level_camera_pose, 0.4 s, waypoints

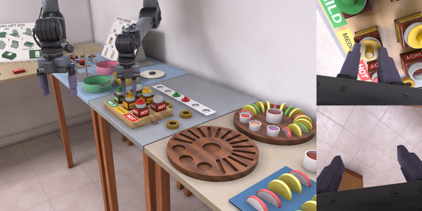R -349 377 953, 2 100 -5, 98 -2 -18, 94. L -135 475 1168, 0 100 0, 99 0 11, 32. Base. Camera 573, -1 42 91, 100 3 0
R413594488502600495598498482094 L466619542500600500599500511032 B500500500

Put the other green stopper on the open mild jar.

L468611543
